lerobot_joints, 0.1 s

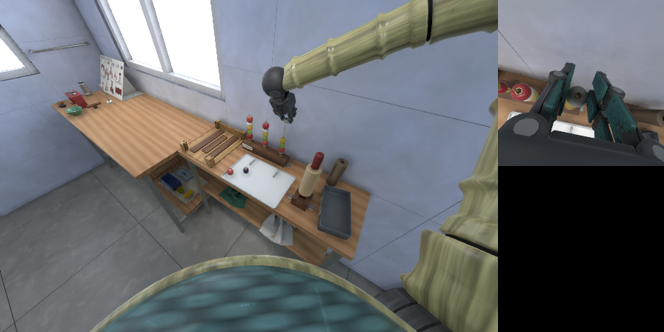R joints 140 31 38 113 83 70 -67, 779 -246 273, 47 -43 -77, -67 -74 0, 29. Torso joints 572. Head -6 46. Camera 131 -8 642, 69 -7 -72, -10 -99 0
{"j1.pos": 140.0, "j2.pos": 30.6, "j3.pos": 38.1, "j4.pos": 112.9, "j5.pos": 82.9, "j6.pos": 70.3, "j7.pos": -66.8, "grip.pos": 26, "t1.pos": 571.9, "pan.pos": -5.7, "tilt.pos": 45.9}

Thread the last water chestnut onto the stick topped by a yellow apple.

{"j1.pos": 139.9, "j2.pos": 30.6, "j3.pos": 38.1, "j4.pos": 112.9, "j5.pos": 82.9, "j6.pos": 70.4, "j7.pos": -66.6, "grip.pos": 23, "t1.pos": 571.9, "pan.pos": -5.7, "tilt.pos": 45.9}
